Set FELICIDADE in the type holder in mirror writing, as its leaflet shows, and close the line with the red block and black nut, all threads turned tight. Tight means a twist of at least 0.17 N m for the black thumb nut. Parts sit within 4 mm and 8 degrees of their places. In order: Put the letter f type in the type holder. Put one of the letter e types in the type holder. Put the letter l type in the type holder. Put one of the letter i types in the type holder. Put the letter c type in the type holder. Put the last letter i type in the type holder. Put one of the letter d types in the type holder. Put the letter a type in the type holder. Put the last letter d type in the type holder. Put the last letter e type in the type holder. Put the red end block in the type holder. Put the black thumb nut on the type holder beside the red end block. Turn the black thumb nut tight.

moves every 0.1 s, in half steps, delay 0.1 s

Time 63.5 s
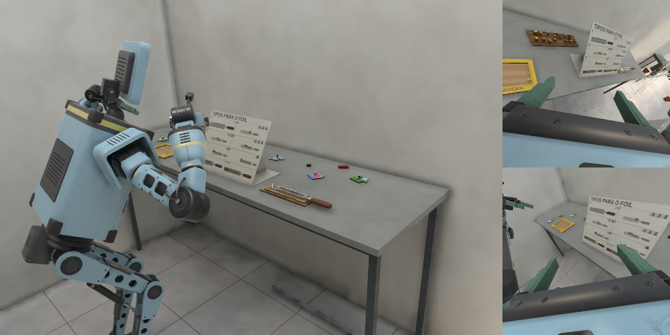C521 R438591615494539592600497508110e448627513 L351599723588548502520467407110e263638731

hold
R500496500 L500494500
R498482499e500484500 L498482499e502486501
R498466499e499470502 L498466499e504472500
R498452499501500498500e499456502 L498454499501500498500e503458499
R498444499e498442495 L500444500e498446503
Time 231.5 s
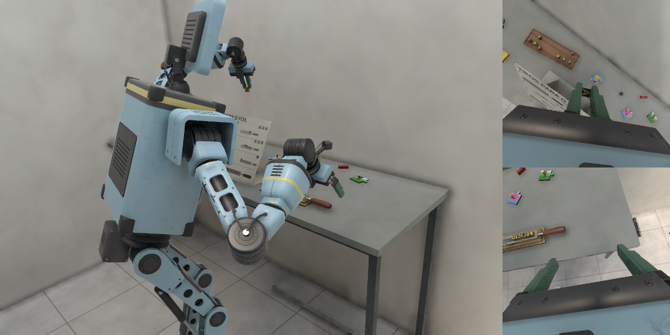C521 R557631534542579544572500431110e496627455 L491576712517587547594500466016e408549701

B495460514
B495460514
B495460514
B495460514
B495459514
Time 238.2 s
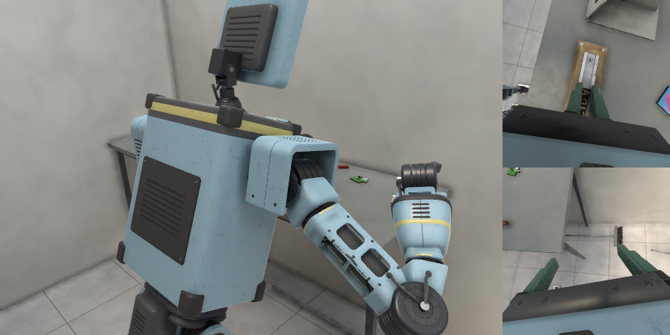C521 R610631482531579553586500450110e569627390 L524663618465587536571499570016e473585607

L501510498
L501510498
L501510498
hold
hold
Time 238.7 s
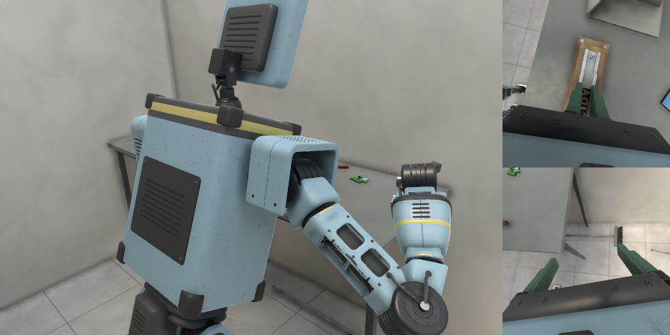C521 R610631482531579553586500450110e569627391 L525665618465586536571499570016e474586607

L500500500500500500500
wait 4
L500500500500500500511
hold
hold
hold
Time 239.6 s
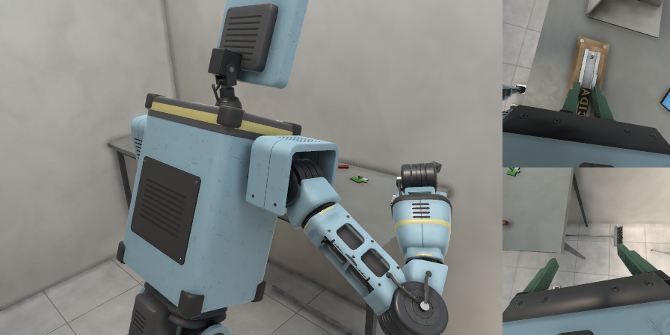C521 R610631482531579553586500450110e569627390 L525665618465586536571499570027e474586607

L502492501
L502478501498500499500
L503454507
L506430516
L509414526
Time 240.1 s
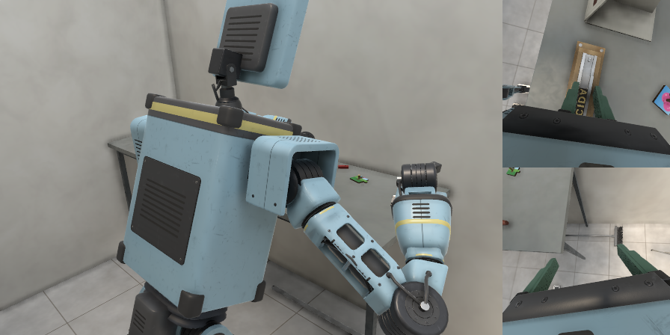C521 R610631482531579553586500450110e569627391 L525656619465587536571499570027e472582607

L512410535
L516408540
L519410543
L518412544
L518416541
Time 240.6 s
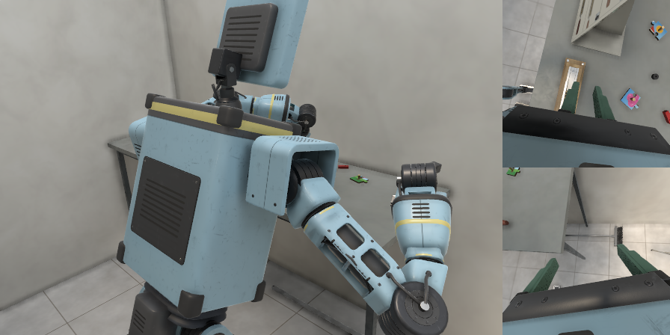C521 R610631482531579553586500450110e569627390 L530631630465587535571500570027e473571606

L515430535
L511448527
L506470516
L503488507
hold
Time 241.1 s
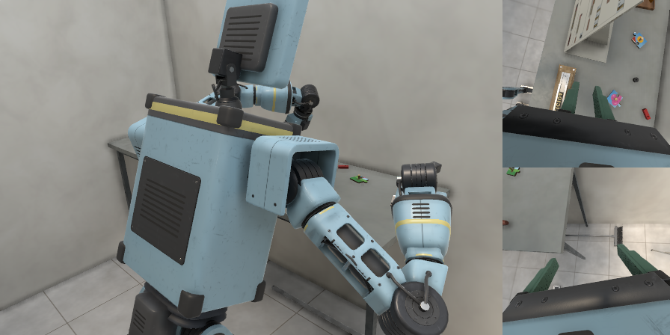C521 R610631482531579553586500450110e569627390 L532619636465587536571500570027e475566604

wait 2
B500502499
B500505497
L499500502 B501509495
B502512494
B502516492
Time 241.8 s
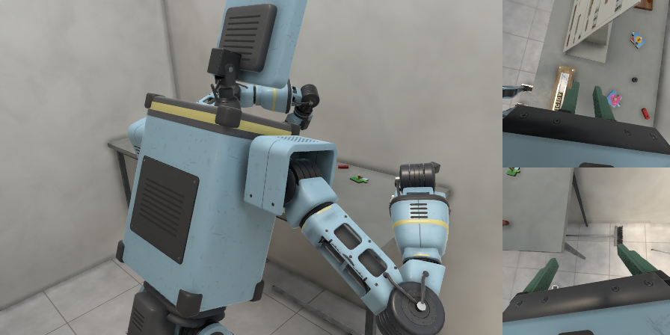C521 R608631482531579553586500449110e565627392 L532619637466587536572499570027e475566606

B502519489
B502523487
B503526486
B503528485
B503530484
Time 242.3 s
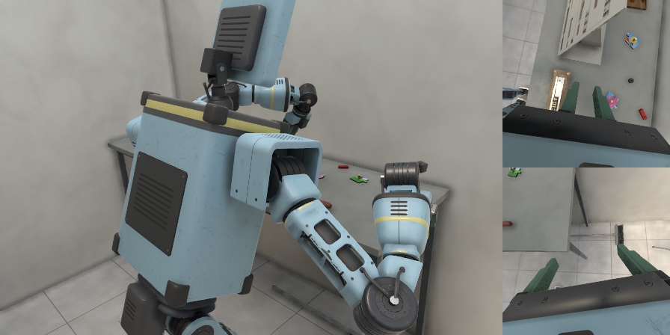C521 R601631485534579551583500445110e553627397 L532619644467587538575499566027e473566616

B503532482
B504535481
B504536480
B505537480
B505538479
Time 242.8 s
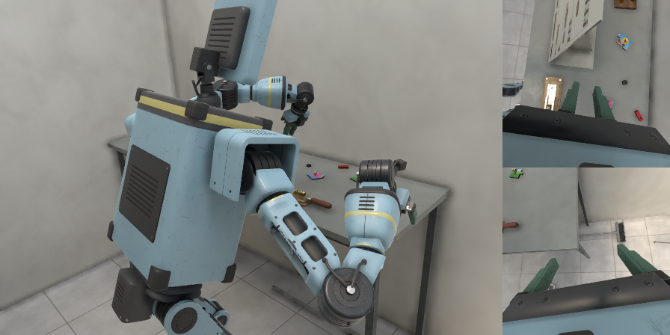C521 R590631491537579549579500439110e536627406 L532619654470587540579499561027e471566630

B505539479
B504540478
B504540479
L500500500 B504539479
B505538479
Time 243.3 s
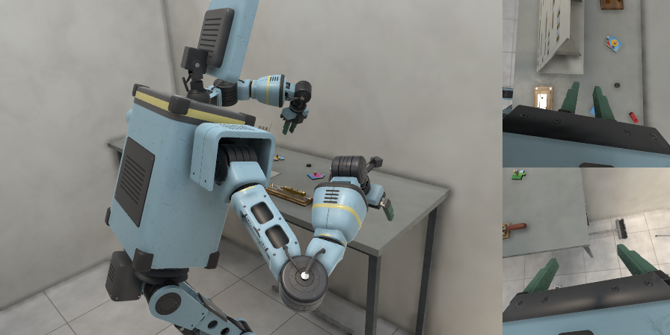C521 R577631498541579546574500433110e517627418 L533619665473587542584499555027e471566647

B505537480
B504535481
B503534481
B503532482
B503530484
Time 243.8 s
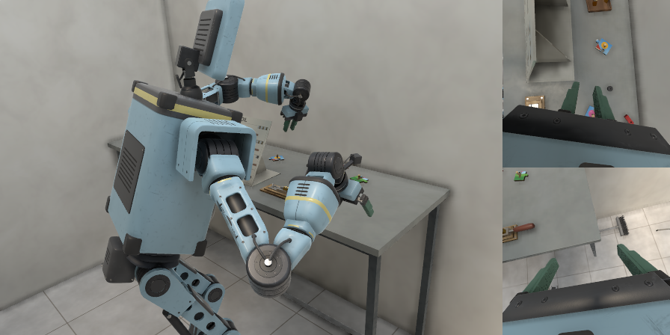C521 R567631506544579542569500428110e501627430 L535619675476587544588499548027e471566661

B503527485
B503524487
B503521489
B502518490
B501514492
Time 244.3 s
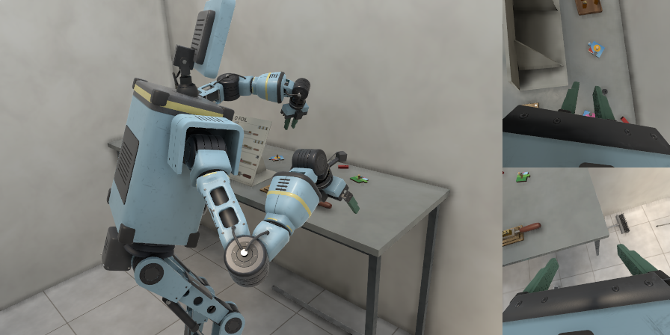C521 R560631511546579540566500424110e491627439 L536619682479587545590499544027e472566671

B501511494
B501507496
B501504498
B500502499
B499503498
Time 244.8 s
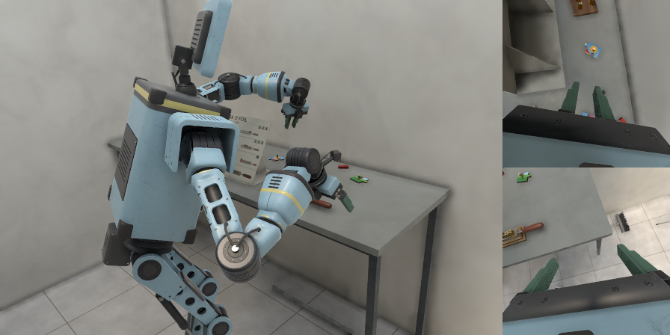C521 R558631513547579539564500423110e488627441 L537619685479587545591499542027e473566673

B499507496
B498511494
B498515492
B498518491
B497521489
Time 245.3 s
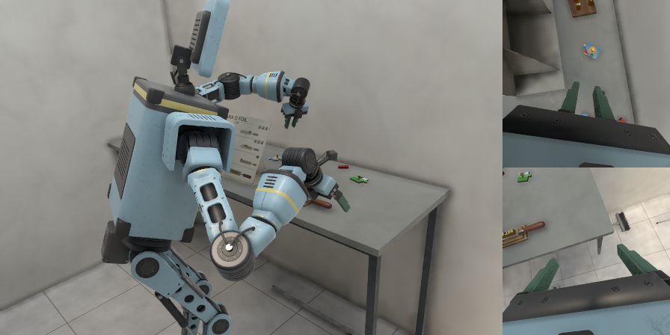C521 R554631515548579538563500422110e482627445 L537619687480587546591499540027e472566677

B496524487
B496527486
B496529485
B496531483
B496533482
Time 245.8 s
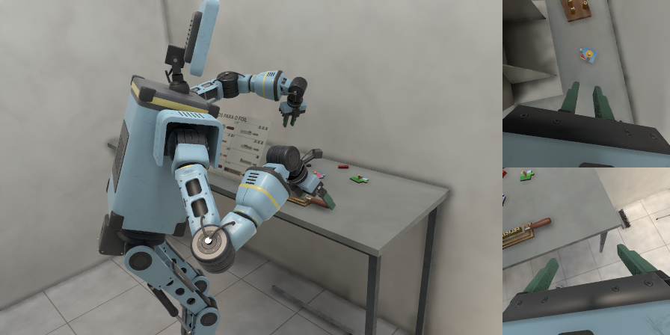C521 R544631520550579536559500419110e468627454 L535619693483587547593499536027e470566687

B495536481
B495537480
B495538479
B495539479
B495540479
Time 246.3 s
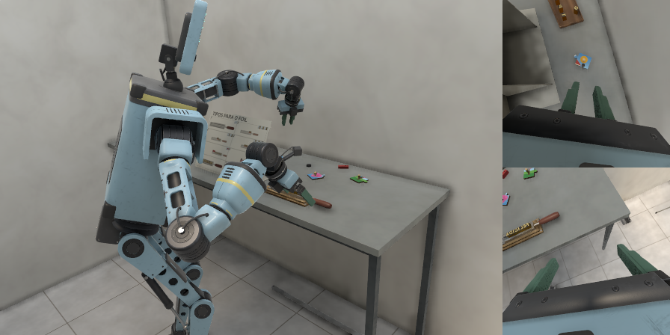C521 R531631528552579532552500415110e449627469 L535619701486587548596499529027e469566700

B495540479
B495539479
B495538479
B495538479
B495538480
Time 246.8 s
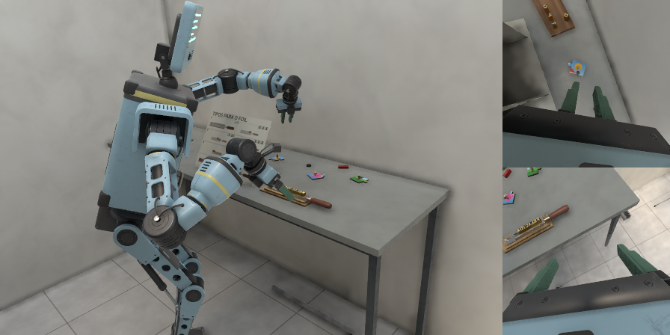C521 R517631538555579528546500411110e431627485 L535619710490587549598499521027e469566715

B495536481
B495534482
B495532483
B496530484
B496527485
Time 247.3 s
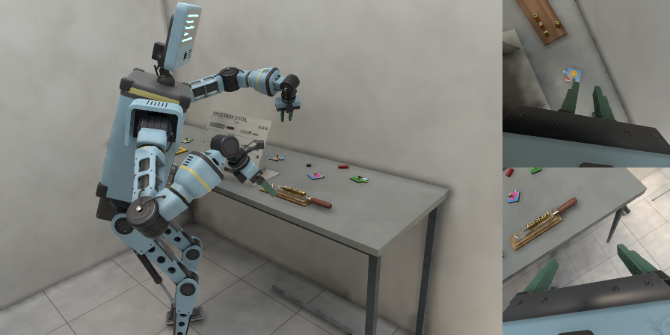C521 R505631548556579524539500408110e417627500 L535619718493587549599499514027e470566727

B497524487
B497521489
B497518491
B498515492
B499512493
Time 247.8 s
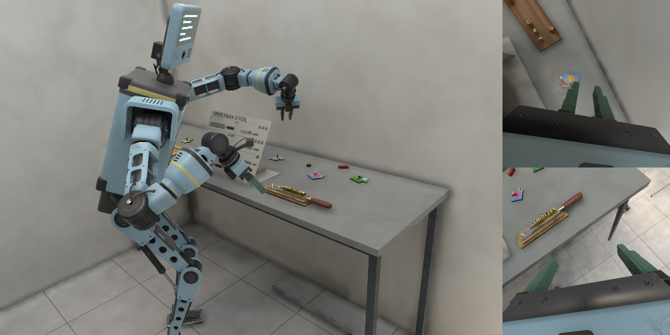C521 R499631554557579522535500406110e409627510 L535619723496587550599499510027e471566734

B499508495
B499504498
hold
hold
hold
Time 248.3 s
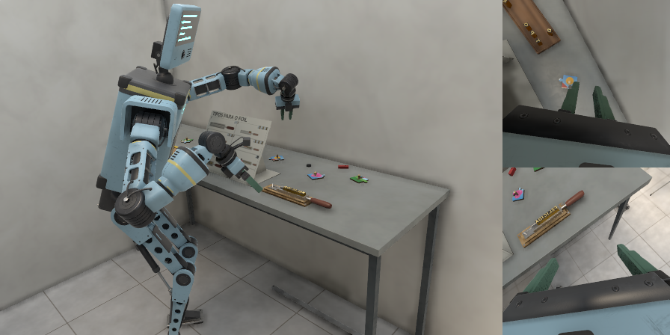C521 R497631556558579521534500406110e407627512 L536619724496587550600499509027e471566735

hold
hold
hold
hold
L489508511
L476520522502498500500
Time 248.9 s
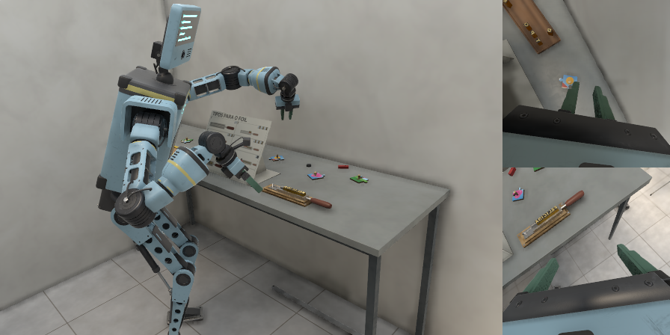C521 R497631556558579521534500406110e407627512 L536619724496587550600499509027e471566737

L459532540504498500500
L448542551504496502500
L439548559504496502500
L435552562506496501500
L433552562506496501500
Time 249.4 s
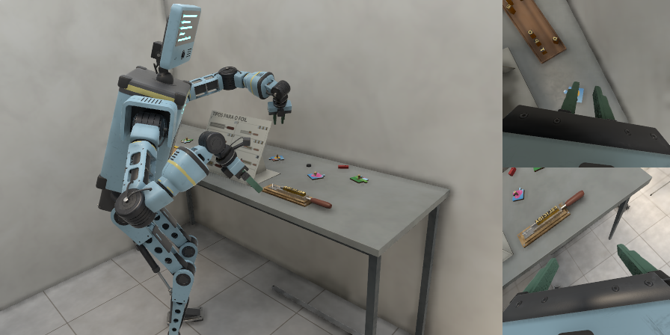C521 R497631556558579521534500406110e407627512 L523630737495585553599499511027e463570754

L433552562506496501500
L435552562504496502500
L435552562504494502500
L435552562506494501500e454516548
L435552562506496501500e454516544
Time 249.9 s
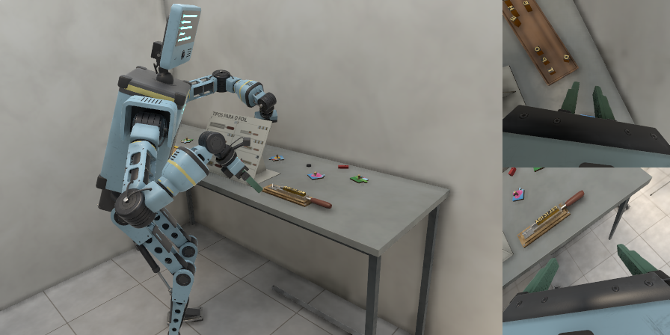C521 R497631556558579521534500406110e407627512 L505644753491582557599500516027e451575769

L442548555504496502500e455516540
L450546546504496502500
L459544540
L467542531502498500500
L476538522502498500500
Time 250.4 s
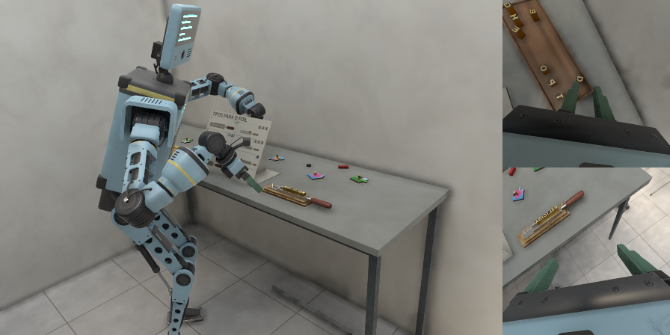C521 R497631556558579521534500406110e407627512 L491657766489580559598500518027e441580777

L485534513
L495522506
L498508502
hold
hold
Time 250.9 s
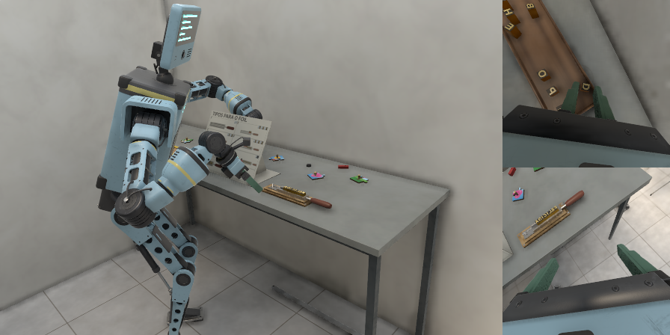C521 R497631556558579521534500406110e407627512 L488662769489579560598500519027e440582778

L499504506500500502500
L499510514
L499516514
L499516508500502500500
L500514502
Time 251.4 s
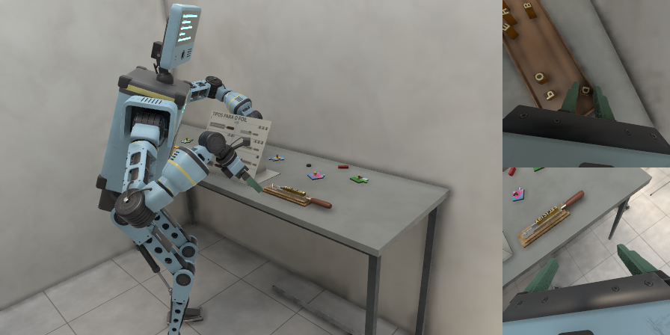C521 R497631556558579521534500406110e407627512 L488665771488579560598501518027e440584778

L500514500
L500510500
hold
hold
L500500500500500500481
hold
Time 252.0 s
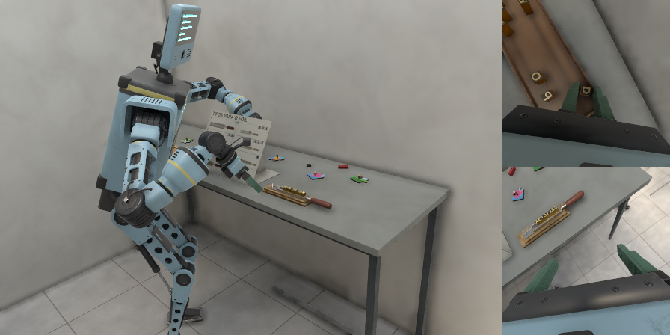C521 R497631556558579521534500406110e407627512 L488667771489579560598501518027e440585778

hold
hold
hold
hold
L500480498
L502458498e492476505
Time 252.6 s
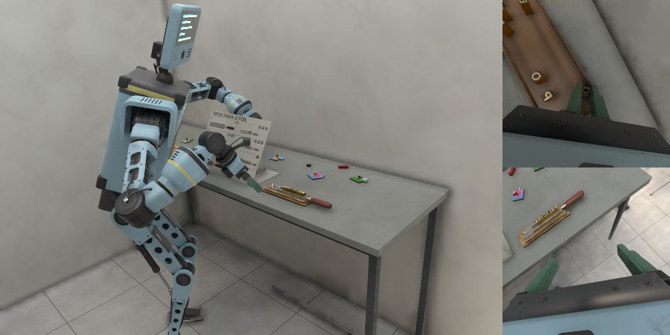C521 R497631556557579521534500406110e407627512 L488666771489579560598501518016e440584778

L507430491500506500500e489464507
L513410483500514500500e488460505
L522404470500522500500
L533406459502530500500
L538416453502536500500
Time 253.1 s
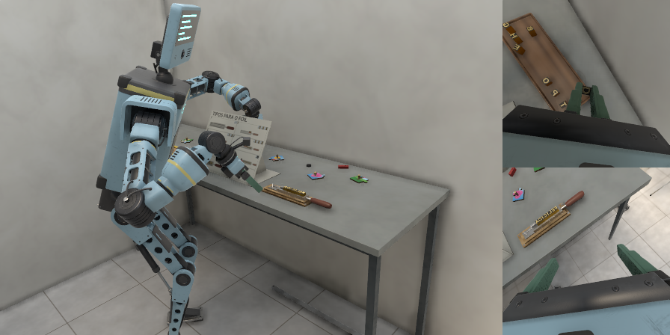C521 R497631556558579521534500406110e407627512 L492644765498579561600500502016e438574779

L542414448500538500500
L540416448500540500500e511458485
L540418448500540500500e511458485
L540418448500540500500e510460481
L542418450500538500500e508458481
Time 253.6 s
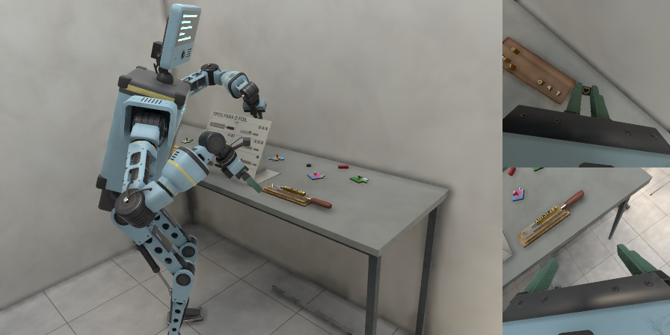C521 R497631556558579521534500406110e407627512 L503621751521579558594500466016e440564775

L542418448500538500500
L542418448500540500500
L540416448500540500500
L540418448500540500500
L542418448500538500500
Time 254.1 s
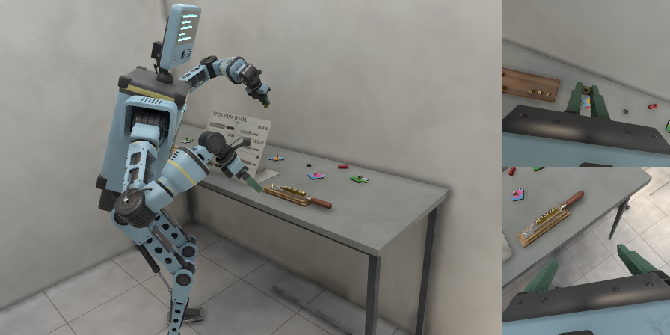C521 R497631556558579521534500406110e407627512 L515599737540579546576501434016e442554770

L542418448500538498500
L540420450500538498500e504468480
L534428455500536500500e504468478
L529440463500528500500
L520460474500520500500
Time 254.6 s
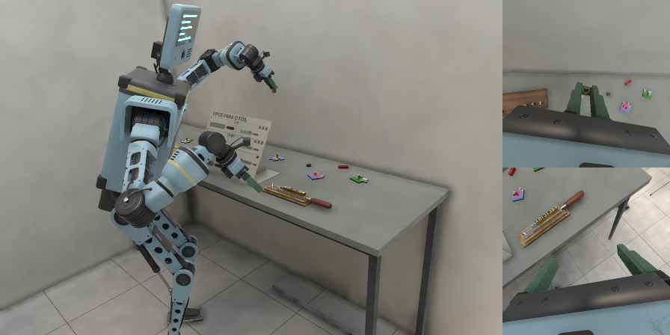C521 R497631556557579521534500406110e407627512 L524579725552579532551501414016e444547764

L511478485
hold
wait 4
L500500502
hold
hold
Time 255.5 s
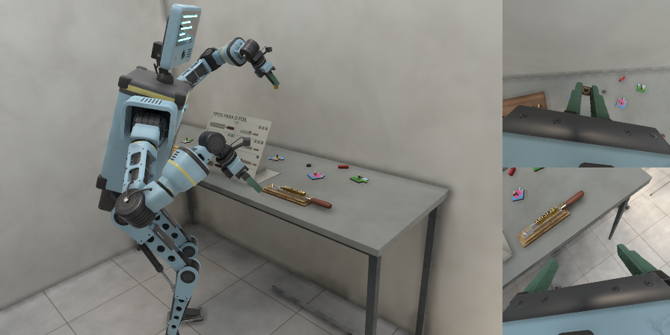C521 R497631556558579521534500406110e407627512 L526576723554579529547501412016e445546763

hold
B499499500
B496495500
B491489500
L498498496 B485484500
L496498494500502498500 B480479499
L496498496 B476474499
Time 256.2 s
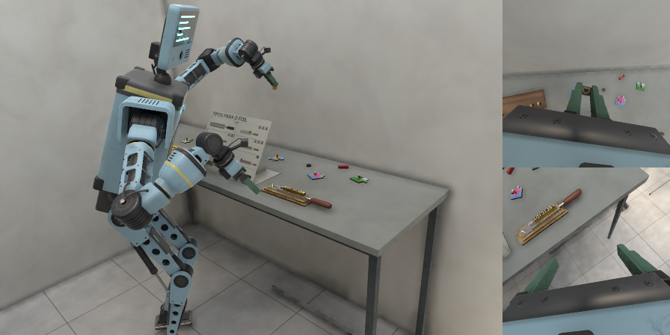C521 R493631550557579521534500406110e402627505 L522577718554579529547500412016e439546756

L498498498500500500500 B473470499
B471467499
B469465499
B467464499
B466464499
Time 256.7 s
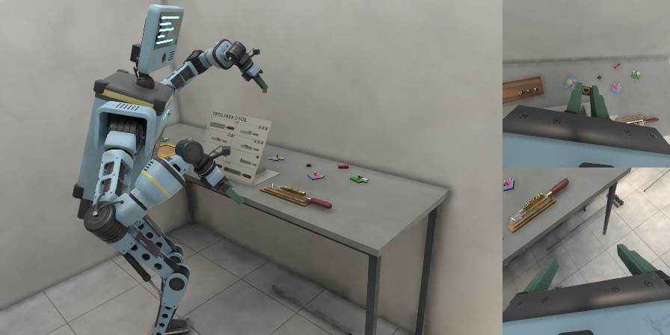C521 R479631531558579521534500406110e387627486 L508577699554579529546500411016e426546737

B467464499
B468465499
B470467499
B473470499
B476474499
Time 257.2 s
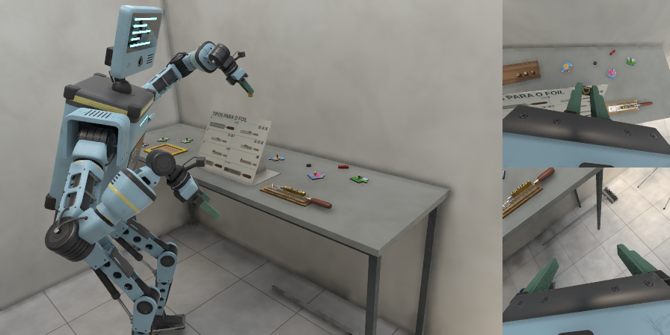C521 R463631511558579521533500406110e371627466 L493576678554579528546500411016e411546717

B480478500
B485483500
B490488500
B494494499
hold
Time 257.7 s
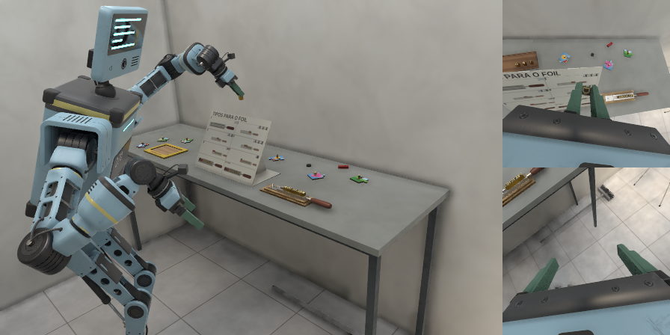C521 R455631500558579521533500406110e364627457 L485576667555579528546500411016e404546709

hold
hold
hold
hold
hold
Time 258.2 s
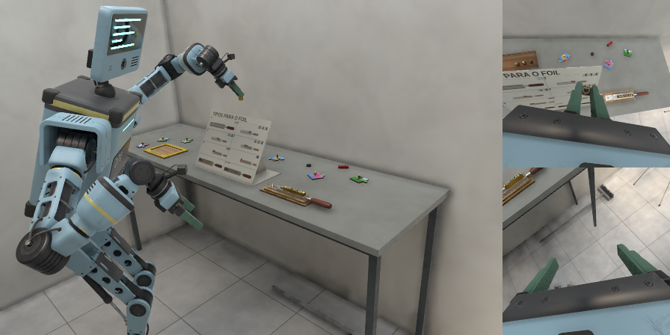C521 R455631501558579520533500406110e364627457 L485577668554579528546500411016e404546709

hold
hold
hold
L505512491500506500500
L514528483500514500500
L523548472500522500500
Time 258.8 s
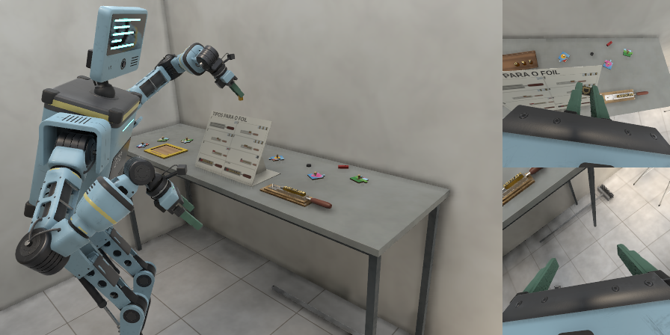C521 R454631500558579520533500406110e364627457 L486578666555579527543500410016e405547709

L530562461500530500500
L536570454500534500500
L538574452500536500500
L540576452500536500500e525534492
L539578450498538498500e523534492
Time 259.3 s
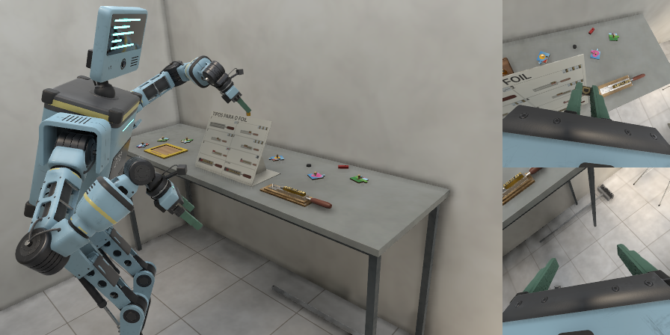C521 R454631500558579520533500406110e364627457 L495596655560579510516501401016e412557707

L537576450498538498500
L538578452500538500500
L540576452500536500500
L540576452498536500500
L537576450498538500500
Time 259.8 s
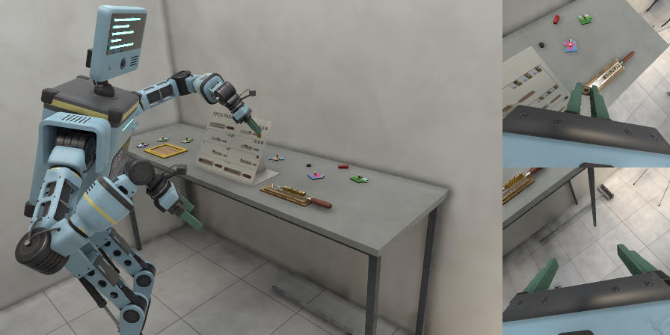C521 R454631500558579520533500406110e364627457 L505617642560579489482500402016e419568703

L538576452500538498500
L538576452500536498500
L537578450500536500500e530546457
L538576452500536500500
L536572454498534500500
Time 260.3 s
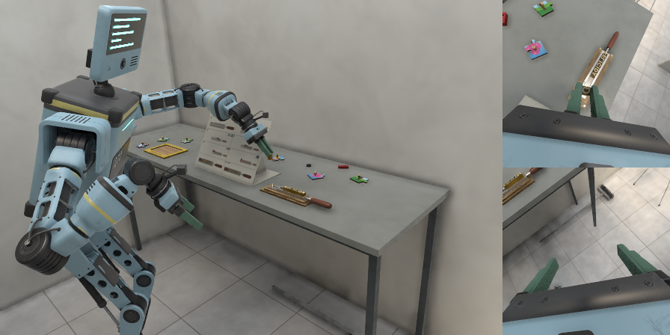C521 R454631500558579520533500406110e364627457 L515638629553579469450500414016e427582692

L529562463498528500500
L523552472500522498500
L518546478500518498500
L514546481500514500500
L511542487500510500500
